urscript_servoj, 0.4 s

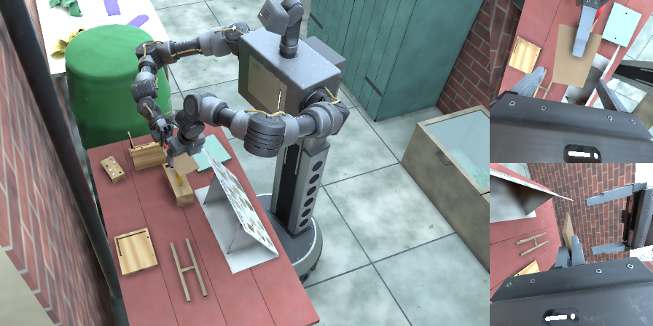R joints 66 42 -74 110 -27 17 -23, 497 -25 339, 0 97 -25, 0 25 97, 4. L joints 116 15 -104 103 -61 23 -87, 500 33 378, 0 -26 -97, -100 0 0, 101. Torso joints 837. Base. Camera 990 997 1576, -40 -52 -75, -81 58 4
servoj([1.1522, 0.7355, -1.2929, 1.9196, -0.4759, 0.3034, -0.4056]) # right
rq_move(246) # right
servoj([2.0331, 0.2645, -1.8201, 1.7919, -1.0677, 0.4031, -1.5100]) # left
rq_move(22) # left
set_torso([0.837])
set_base([0.000, 0.000, 0.0000])

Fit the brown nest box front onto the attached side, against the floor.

servoj([1.1971, 0.7992, -1.2683, 1.9593, -0.5602, 0.3018, -0.1870]) # right
rq_move(252) # right
servoj([2.0337, 0.2611, -1.8195, 1.7916, -1.0683, 0.4029, -1.5069]) # left
set_base([0.000, 0.000, 0.0005])
